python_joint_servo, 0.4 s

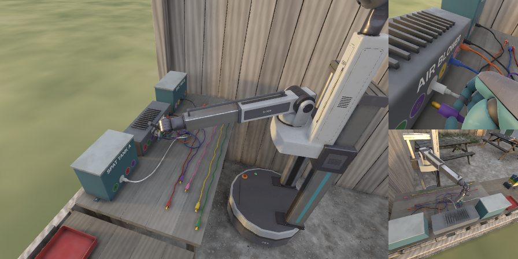R joints -22 83 263 -38 -82 131, 814 182 57, 39 5 -92, -8 -99 -9, 0, tips 19 36 104, 19 60 103, 7 32 70, -8 28 64, -17 31 56. Torso joints 662. Base. Camera 417 1093 902, 15 -77 -62, -98 -21 2
arm.servo_j([-0.392, 1.441, 0.263, -0.665, -1.438, 2.282])
arm.gripper.move(0.000)
arm.move_thumb(0.019, 0.036, 0.104)
arm.move_index(0.019, 0.060, 0.103)
arm.move_middle(0.007, 0.032, 0.070)
arm.move_ring(-0.008, 0.028, 0.064)
arm.move_little(-0.017, 0.031, 0.056)
torso.move(0.662)
base.move(0.000, 0.000, 0.000)

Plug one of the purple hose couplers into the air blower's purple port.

arm.servo_j([-0.389, 1.421, 0.275, -0.664, -1.418, 2.292])
arm.move_thumb(0.019, 0.052, 0.092)
arm.move_index(0.023, 0.043, 0.091)
arm.move_middle(0.007, 0.032, 0.069)
arm.move_ring(-0.008, 0.029, 0.062)
arm.move_little(-0.016, 0.031, 0.056)
